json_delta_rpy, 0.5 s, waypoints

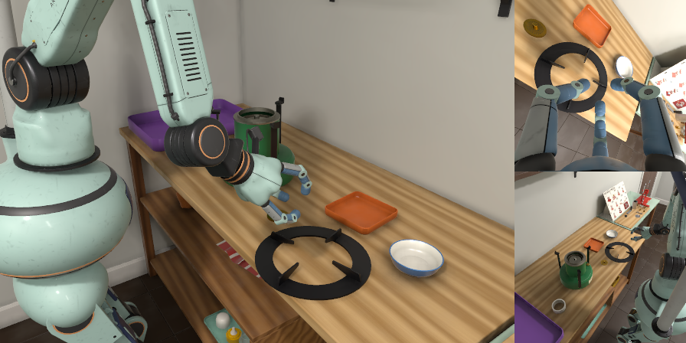R 320 -365 191, 76 2 -65, 16 -98 16, 37, tips 0 -26 146, 23 13 147, -23 13 147. Base. Camera -111 -911 593, 48 75 -44, 84 -55 -1

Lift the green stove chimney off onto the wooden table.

{"arm": {"position": {"x": 24.6, "y": 49.6, "z": 102.5}, "rotation": {"roll": 2.7, "pitch": 2.6, "yaw": -2.7}, "grip": 0.78, "thumb": {"thumb_x": 0.0, "thumb_y": -41.8, "thumb_z": 0.2}, "index": {"index_x": 35.9, "index_y": 20.8, "index_z": 0.2}, "middle": {"middle_x": -35.6, "middle_y": 20.8, "middle_z": 0.1}}, "base": {"forward": -0.1, "left": 0.0, "turn_left": 0.0}}
